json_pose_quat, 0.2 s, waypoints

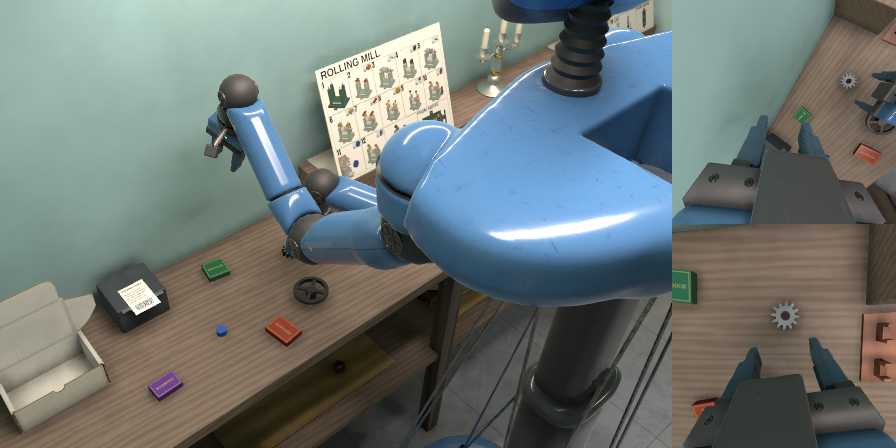R 581 60 75, 29 4 -96, 12 -99 0, 67. L 695 177 317, 39 -2 -92, -88 -30 -36, 44. Base. Camera -402 776 1224, 57 -48 -67, -64 -77 1
{"right": {"position": [0.581, 0.060, 0.075], "rotation": [0.009, -0.987, -0.061, -0.149], "gripper": 0.067}, "left": {"position": [0.695, 0.177, 0.317], "rotation": [0.107, -0.790, 0.580, -0.166], "gripper": 0.044}, "base": [0.000, 0.000, 0.000]}

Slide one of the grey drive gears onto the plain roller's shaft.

{"right": {"position": [0.605, 0.060, 0.067]}, "left": {"position": [0.696, 0.177, 0.317]}}
